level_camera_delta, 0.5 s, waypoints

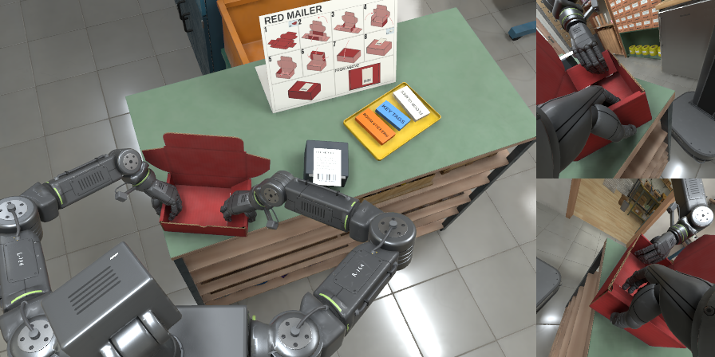R -47 1201 470, 1 100 -4, -99 1 10, 44, tips 13 13 104, 18 69 105, 3 71 105, -11 66 102, -23 65 92. L -250 1223 486, -5 94 -33, -100 -2 8, 9, tips 12 -29 105, 18 -50 105, 3 -50 105, -10 -50 102, -23 -52 92. Base. Camera 1246, 2 90 44, 100 -2 0

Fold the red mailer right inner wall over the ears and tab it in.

R506515497500498499494t500507500i500499500m500501500r500501500l500497500 L500502499498499500498t500498499i500500500m500500500r500499500l500500500 B500501500
